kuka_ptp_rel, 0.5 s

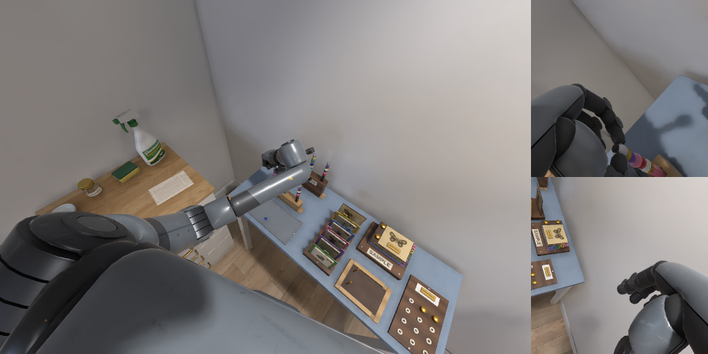R joints 62 138 -79 68 -43 86 112, 254 -682 1361, -26 -12 -96, 93 24 -28, 96, tips 17 -13 122, 29 106 123, 6 107 125, -18 107 121. L joints 25 15 -35 85 -10 -98 91, 592 177 958, -1 0 -100, -57 -82 0, 3, tips 17 -32 107, 25 -57 108, 6 -44 74, -13 -40 66. Torso joints 813. Base. Head 22 53. Camera 120 26 1559, 56 23 -80, 37 -93 0

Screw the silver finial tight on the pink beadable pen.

R: PTP_REL {A1 -0.13, A2 -0.45, A3 0.10, A4 -0.57, A5 -0.01, A6 0.15, A7 -0.07}
L: PTP_REL {A1 -5.05, A2 18.28, A3 -2.07, A4 13.98, A5 20.91, A6 29.13, A7 -39.88}
L: GRIP(0.0)
L: SET_thumb({thumb_x 0.4, thumb_y -3.6, thumb_z -0.7})
L: SET_index({index_x 0.0, index_y 3.3, index_z -0.4})
L: SET_middle({middle_x 0.0, middle_y -0.1, middle_z -4.6})
L: SET_ring({ring_x -0.1, ring_y -0.1, ring_z -4.6})
